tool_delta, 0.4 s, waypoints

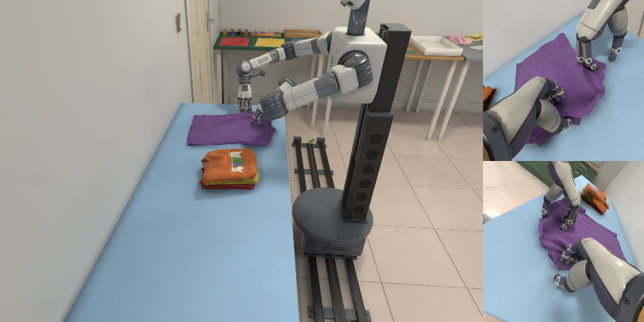R 47 800 1722, 10 99 -4, -3 -4 -100, 27, tips 15 25 124, 21 67 125, 4 68 125, -12 69 121, -27 71 109. L 119 799 1593, -1 99 12, 100 0 9, 44, tips 15 -17 124, 21 -76 125, 4 -76 125, -12 -77 122, -28 -79 109. Base. Camera 816, 0 55 84, 100 -1 0

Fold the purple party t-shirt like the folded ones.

R500502502493500499493t500504500i500497500m500498500r500494500l500494500 L499503503500500500510t500504500i500496500m501493501r500495500l500495500
